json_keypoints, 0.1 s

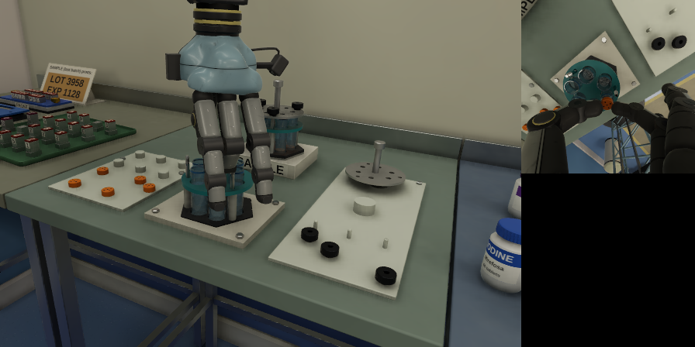R 381 -297 94, 0 0 -100, -81 -59 0, 12, tips 0 -20 158, 30 97 176, 0 15 160, -30 94 177. Camera -119 -462 295, 91 18 -37, 21 -98 4
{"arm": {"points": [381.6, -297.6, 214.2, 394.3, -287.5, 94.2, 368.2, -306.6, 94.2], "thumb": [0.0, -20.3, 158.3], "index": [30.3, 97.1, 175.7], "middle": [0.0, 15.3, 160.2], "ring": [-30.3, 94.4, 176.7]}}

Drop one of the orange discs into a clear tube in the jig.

{"arm": {"points": [381.1, -296.8, 209.1, 388.8, -290.4, 89.1, 372.7, -302.2, 89.1], "thumb": [0.0, -16.1, 155.8], "index": [30.3, 96.7, 175.9], "middle": [0.0, 7.7, 156.7], "ring": [-30.3, 94.3, 176.8]}}
